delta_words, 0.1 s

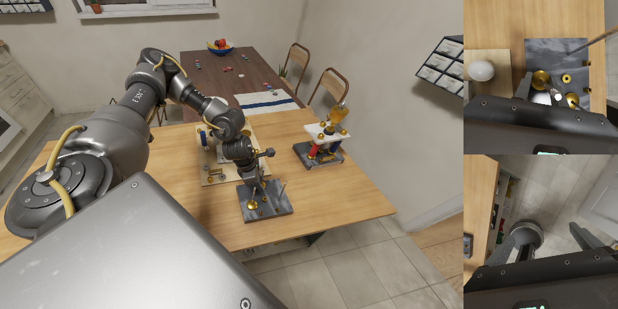R 578 366 53, 0 100 0, 76 0 -65, 110. L 109 574 371, 44 90 -3, -6 0 -100, 35. Base. Head 41 48. Camera 631, 0 74 67, 100 0 0

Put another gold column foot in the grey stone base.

R right 0 L down 12 close 6 B500500500
